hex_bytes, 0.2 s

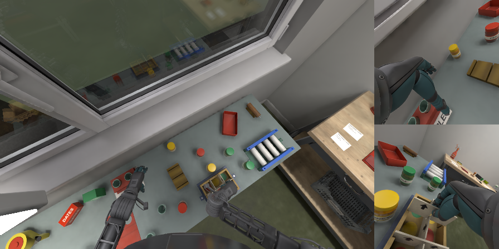R 233 882 -43, 11 99 10, 90 -14 42, 0, tips 15 39 123, 24 52 126, 6 54 125, -10 43 56. L -241 821 -15, 0 100 0, 0 0 -100, 96, tips 15 12 123, 21 -106 124, 4 -106 125, -13 -107 122. Base. Head 0 69. Camera 1773, 0 93 36, 100 0 0

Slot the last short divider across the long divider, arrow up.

7FF7F8834800800800FE8800800800800800800800800800800800800800800800800800800000800800800800800800800800800800800800800800800800800
